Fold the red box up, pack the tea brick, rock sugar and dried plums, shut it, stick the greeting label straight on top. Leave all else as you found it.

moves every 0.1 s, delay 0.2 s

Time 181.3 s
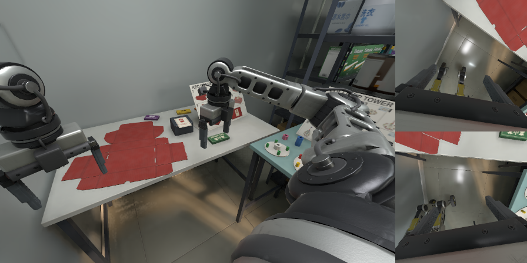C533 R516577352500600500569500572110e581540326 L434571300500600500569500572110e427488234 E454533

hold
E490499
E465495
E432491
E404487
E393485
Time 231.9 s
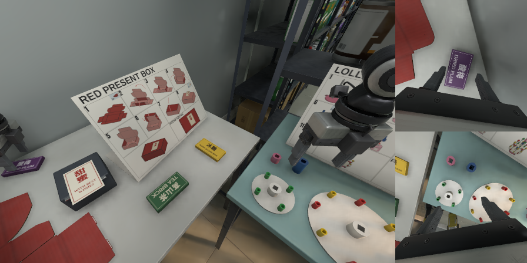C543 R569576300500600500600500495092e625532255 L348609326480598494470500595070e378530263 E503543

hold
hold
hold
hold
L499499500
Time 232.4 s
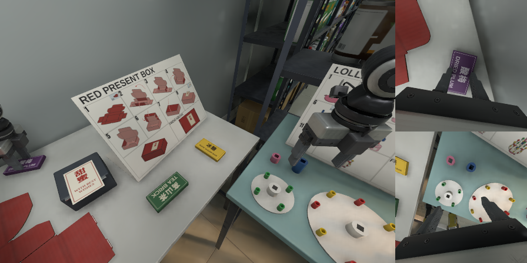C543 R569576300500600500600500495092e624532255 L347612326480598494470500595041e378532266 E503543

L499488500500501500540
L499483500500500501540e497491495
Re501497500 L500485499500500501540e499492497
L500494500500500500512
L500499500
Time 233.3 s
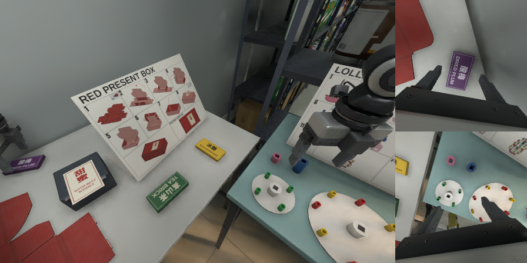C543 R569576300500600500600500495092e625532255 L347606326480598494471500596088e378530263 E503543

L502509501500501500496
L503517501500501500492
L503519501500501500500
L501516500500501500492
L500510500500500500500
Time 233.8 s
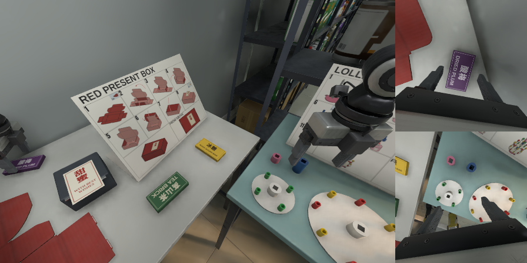C543 R569576300500600500600500495092e625532255 L348611326480598494472500596080e379531265 E503543

L500504500500500500468
hold
hold
hold
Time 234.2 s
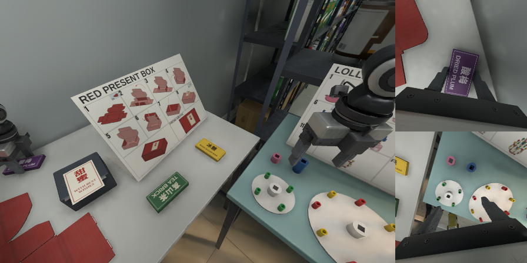C543 R569576300500600500600500495092e625532255 L348614326480598494472500596055e379532266 E503543

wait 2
L500477500
L503456498
L517453488500503500500
L532461478500507500500
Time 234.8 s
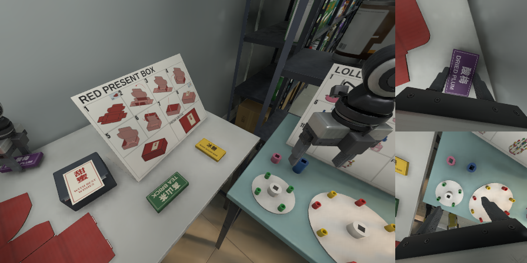C543 R569576300500600500600500495092e625532255 L349605326480598494472500596055e377529262 E503543

L541466472500509500500
L544466471499510499500
L546466473499510499500
L547466475499509500500
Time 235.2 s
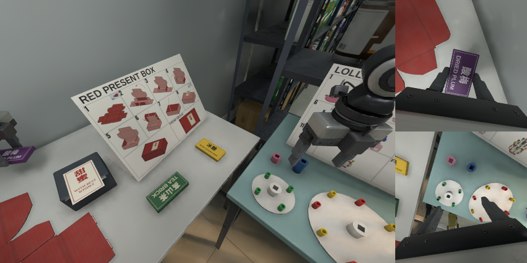C543 R569576300500600500600500495092e625532255 L362591317479598497482499598055e373529249 E503543

L547466477499509500500
L548466479499510499500
L551469481499510499500
L554474482499510500500
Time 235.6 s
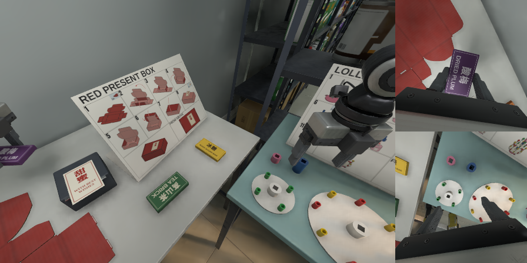C543 R569576300500600500600500495092e625532255 L384575306479598501498499600055e371531238 E503543

L557479482499510500500
L559483484499510499500e505484523
L560493489499510499500e508477530
L562503494499510500500
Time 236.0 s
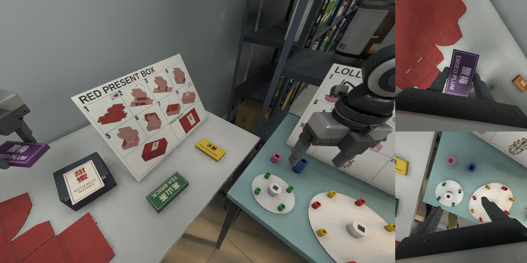C543 R569576300500600500600500495092e625532255 L404566299479598503511499599055e371528242 E503543

L562509497499510500500
L563511498499510499500
L563513499499510499500
L562514500499510499500
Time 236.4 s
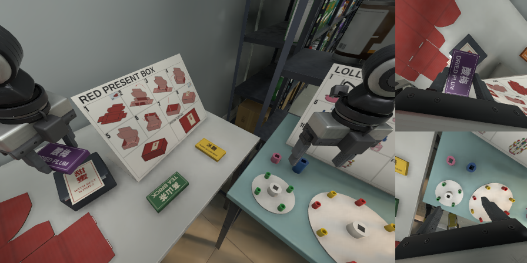C543 R569576300500600500600500495092e625532255 L433567297479598506527500596055e379515263 E503543

L559519508499510499500e546486552
L556525517499509499500e550494549
L553528522500509499500e551504544
L552529523500510499500e551510538
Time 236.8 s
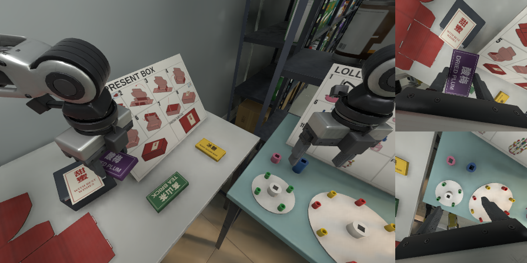C543 R569576300500600500600500495092e625532255 L458575301480598508540501591055e399509286 E503543

L552529524500510499500e551512532
L552530525500510499500e551515527
L550532526500510499500e549519522
L546535527500511499500
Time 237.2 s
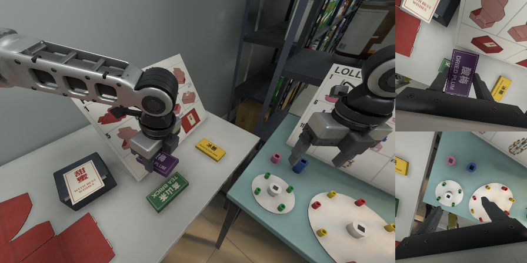C543 R569576300500600500600500495092e625532255 L479587311481598511553501585055e420514300 E503543

L542538530500511499500
L536540530500510499500
L522539519
L508535507
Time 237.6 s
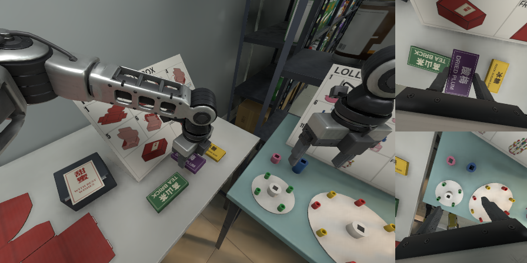C543 R569576300500600500600500495092e625532255 L497603323484598513565501576055e438525305 E503543

L501526501e506512501
L501517499500501500519
L501507499
L500502499500500500500
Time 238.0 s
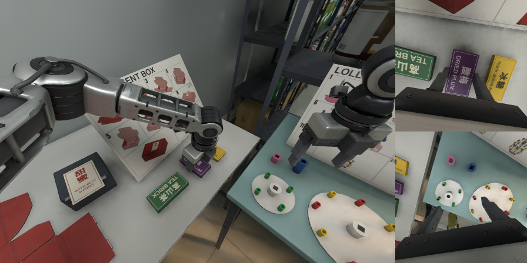C543 R569576300500600500600500495092e625532255 L499613325484598514566500575055e442531306 E503543

hold
hold
hold
L500482500
L497463500500502499506
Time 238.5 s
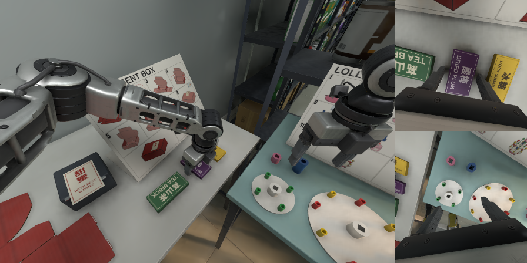C543 R569576300500600500600500495092e625532255 L499614325484598514566500575074e443531306 E503543

L485458495497512498500
L471464490494524498507
L464466488493529498500e450478487
L462466487493530497506e451481483
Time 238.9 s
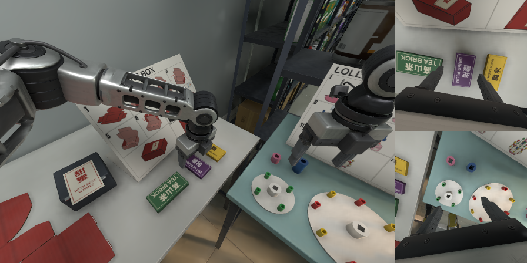C543 R569576300500600500600500495092e625532255 L493599323489599512578501562088e431523304 E503543

L463466487493531497500e451485479
L463467487493531497507e454488476
L463467487493530498500
L465469488493528498500
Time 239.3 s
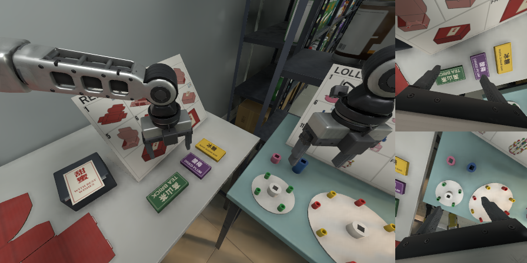C543 R569576300500600500600500495092e625532255 L479586318496600507596501527101e415517298 E503543

L478480492495518499500
hold
hold
L500501501500500500500
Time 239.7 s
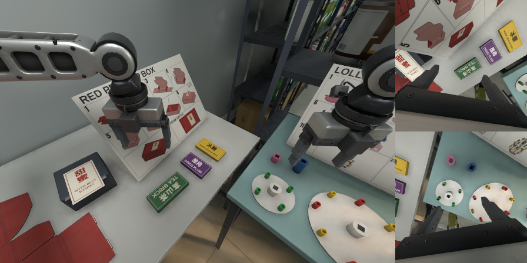C543 R569576300500600500600500495092e625532255 L468575314500600500600500495100e400514289 E503543

hold
hold
hold
B500500504
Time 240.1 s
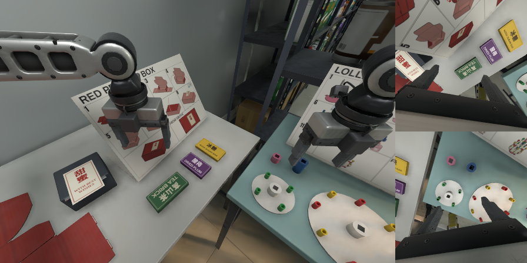C543 R569576300500600500600500495092e625532255 L467575314500600500600500495100e400514288 E503543

B499500512
B497500522
L499500499 B496500530
R499500500 B495500538
B495500546
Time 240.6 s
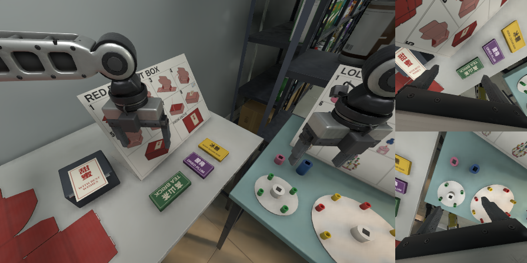C543 R569576300500600500600500495092e624532256 L467576314500600500600500495100e399514287 E503543

B494500554
L499500500 B493499560
B492499566
R500500500 B492499571
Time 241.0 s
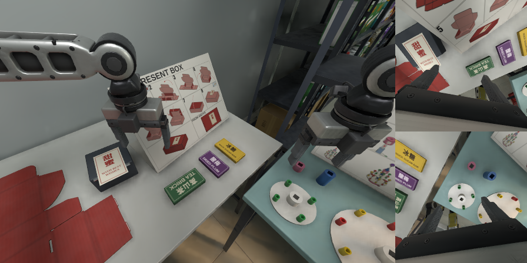C543 R569576300500600500600500495092e624532255 L467576314500600500600500495100e400514288 E503543

B491500576
B491500579
B491499582
B491499583
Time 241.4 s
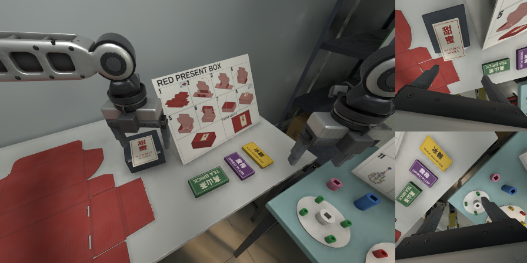C543 R569576300500600500600500495092e624532255 L467576314500600500600500495100e399514288 E503543

R500500500 L500500500 B490499584
B490499583
B490499582
B491500579
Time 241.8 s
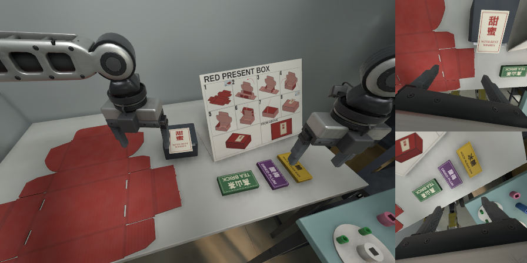C543 R569576300500600500600500495092e623532258 L467576314500600500600500495100e397514284 E503543

B491500576
B492499573
B492499568
B493500562
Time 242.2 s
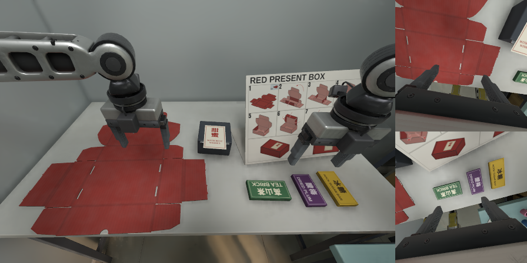C543 R569576300500600500600500495092e624532255 L467576314500600500600500495100e400514288 E503543

B494500555
B495500548
R501500500 L501500500 B495500540
B496500532
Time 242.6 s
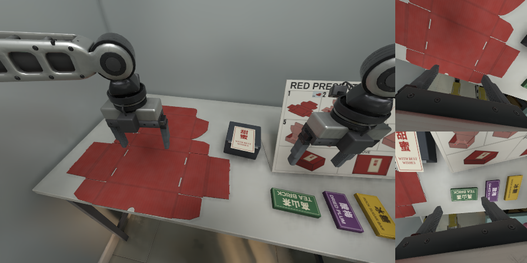C543 R569576300500600500600500495092e625532255 L467576314501600500600500495100e400514288 E503543

L501500500 B497500523
R501500500 B498500514
L501500501 B499500506
R501500499
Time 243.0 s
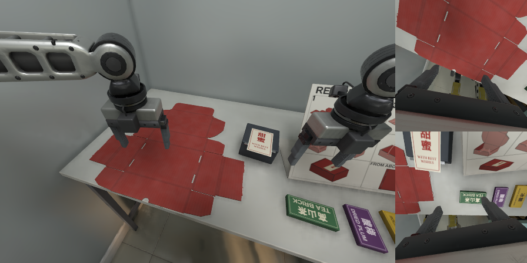C543 R569576300500600500600500495092e624532255 L467576314500600500600500495100e400514288 E503543

hold
hold
hold
R478505514500502501503 L492509518500502499500
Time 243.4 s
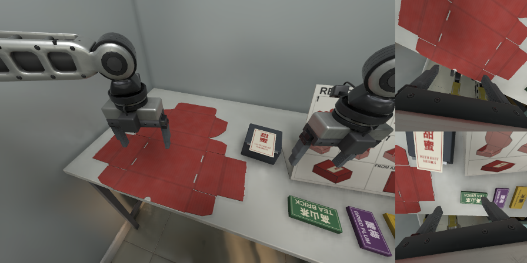C543 R569576300500600500600500495092e625532255 L467576314500600500600500495100e400514288 E503543

R456510527500504501504 L485519535500504499500
R446514534500505501500 L480525544499505499500
R447513533501506502500 L481523543500506498500
R447513532501506502500 L482522542500506498500
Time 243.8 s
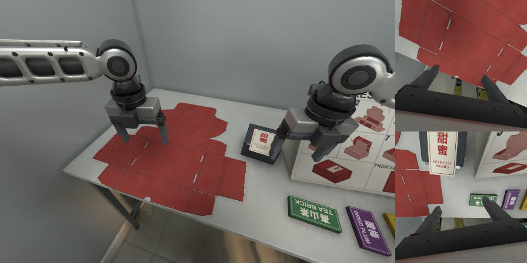C544 R555579309499600500600501490096e616534270 L462582326501600499600498490100e400519289 E503543

R446513532501505502504e456504540 L481523543500505499500e509510508
R447513533501505502500 L481523543501505499500
R450514534501505502500 L482522543501505499500
R463524537501505502500 L482522543500505498500
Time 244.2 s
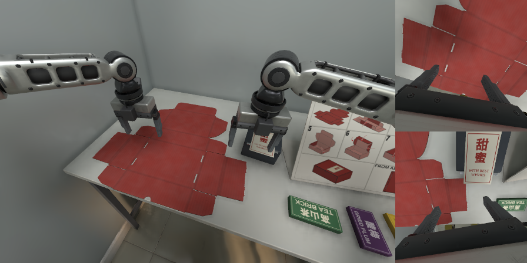C543 R532585323497600500598503482100e597536287 L454592344504600499598496482100e403524293 E503543

R478534540501505502500 L482522543500506498500
R489539540501505502500 L483521540501505499500
R493539538501505502500 L485520538501505499500
R496529528501504501500 L489514527
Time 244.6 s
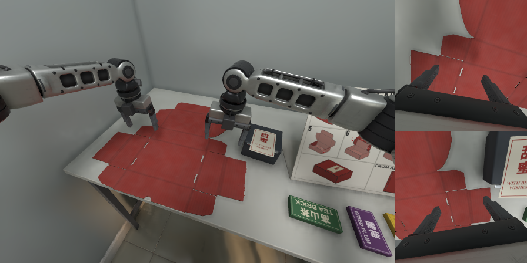C543 R521597339494600501597506475100e581543295 L446601361506600498597494475100e413532299 E503543

R499514514 L496506512
hold
hold
hold
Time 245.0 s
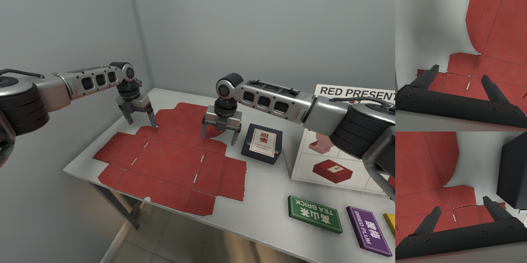C543 R520605346494600501596507472100e576546296 L443605368507600498596493472100e421536302 E503543

hold
R500514498 L500514499
R499527497e498510498 L500528498500501500500
R499528498 L500529499
R500519500 L500519500
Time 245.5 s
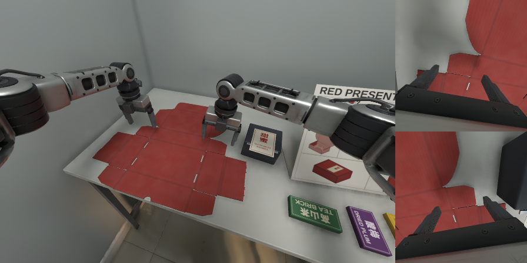C543 R520607346494600502596507472100e576547296 L443606368506600498596493472100e421537302 E503543

R501510500 L500509500
R500504500
hold
hold
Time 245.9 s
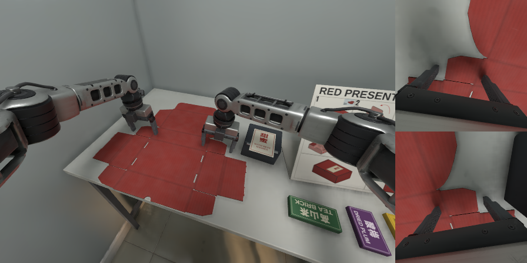C543 R519615346494600502596506472099e574550295 L443615368506600498596494472100e423542302 E503543

R493502502 L506502497
R487501504 L511501495
R486500504 L511501496
R492499502 L507500498
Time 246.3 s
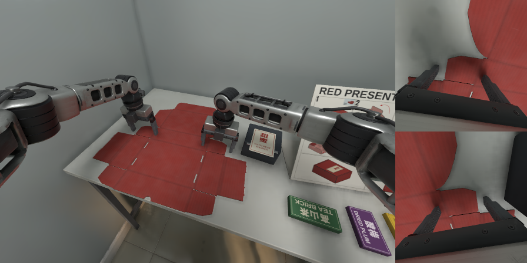C543 R518615346495600502596505472100e571550296 L444615368505600498596494472101e422542302 E503543

R496495500 L505495498e499494501
R498489500 L504489498
R495481501 L506482499
R492477503 L509478498
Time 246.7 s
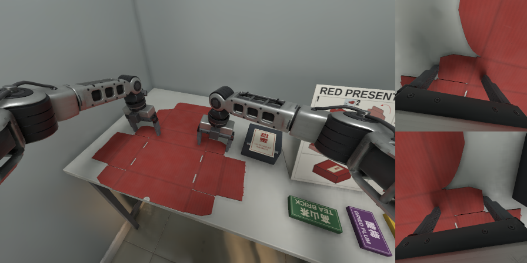C543 R516614346494600501596506472101e570550296 L446614367505600498596494472101e422540301 E503543

R487475504 L514475496
R483475505501500502489 L517476495500500498488
R483480504502500505500 L518481495498500495500
R483488504503499509466 L517488495497500491460
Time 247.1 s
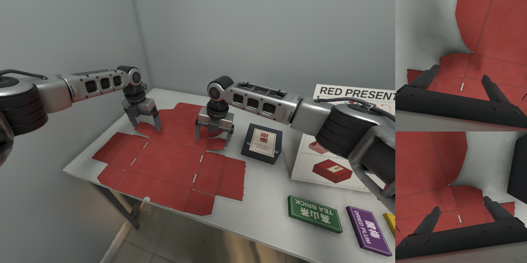C543 R513604348494600502596506471101e568545298 L450604366505600498596494472102e420534301 E503543

R488495503503499513500e514501497 L513496496496500487500
R488504503504499515486e518508495 L513505497495501484486
R488509503503500514500 L511510497495501486500
R485514504502500512494 L515514496495501488495
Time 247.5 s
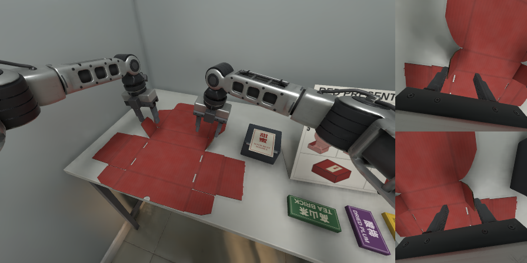C543 R509597350486599505595515472061e570543299 L453597366514599497595486473061e418533302 E503543

R481520505501500510500 L519520495496501490500
R479525505501500507500 L520525495497500493500
R481531505500500505500 L518530496497500494500
R485536504499500503500 L513534497498500495500
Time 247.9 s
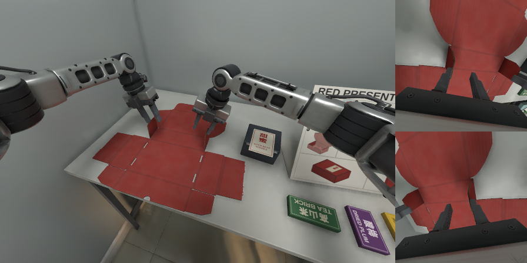C543 R501596352468594511590534474042e571547298 L461596364531595492591468473041e419537303 E503543

R485521505502500505500 L516518496500500494500
R488515502502500505500 L513515495500500495500e504507500
R492517503 L509517498
R495514502 L504514500
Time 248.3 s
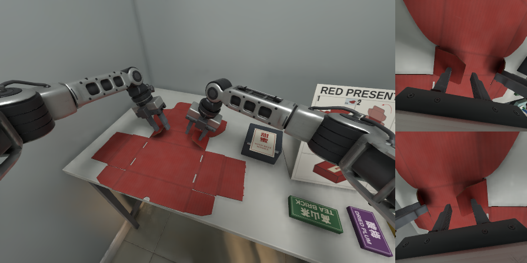C543 R495607353463592511589539474045e567553296 L467607361537592489588461474045e421542301 E503543

R498508500 L501508499
R500503499 L500503500
R505492498499500499500 L495492501500500502500
R511478496499500497515 L489478503500500504515
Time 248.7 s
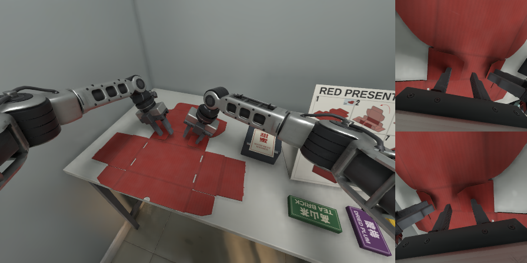C543 R494611353462592512588540474045e565555296 L469611361539592489588460474045e422544301 E503543

R518469495498500494500e514480503 L481469505501500506500
R525471493497500492510e515478503 L476471507502500508525
R533482491497500489500e517482501 L466482510503500511500
R538493486496500487519e519488498 L460493508504500512540
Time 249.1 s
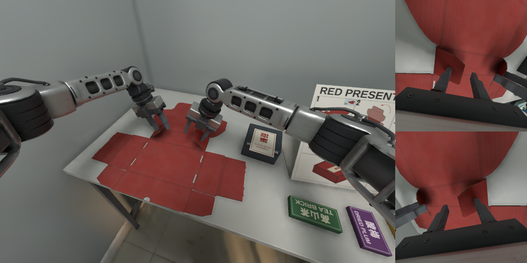C543 R499601351467594510590534473070e571548297 L463601362532594490590466474045e419537301 E503543

R527503473496500488500e519494496 L462503492504500512540
R512509459496500489511 L468510472503500511532
R501512450497500490500 L472512459502500509500
R497512447497500492500 L474511454502500507500
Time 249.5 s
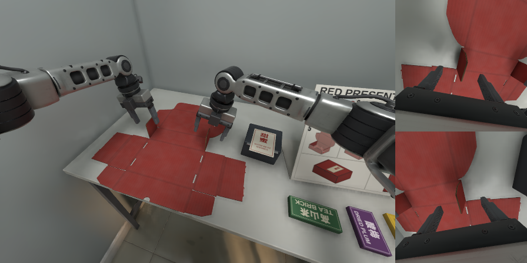C543 R511599345482598506594519472089e577545295 L449599363518598495594482473085e414533299 E503543

R494511447498500495500 L477510452501500505500e460493470
R490509447 L481509450e464495467
R488508447 L482508449e466499465
R488509447 L482509448e468501462
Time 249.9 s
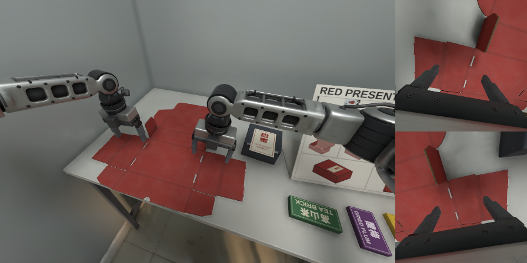C543 R511603323493600503596507472100e581547294 L438603344507600499596493472100e395531287 E503543

R488515450 L484515451e474503464
R489522455 L486522456e481507469
R492521471 L491522471e489506481
R496515489 L497516488
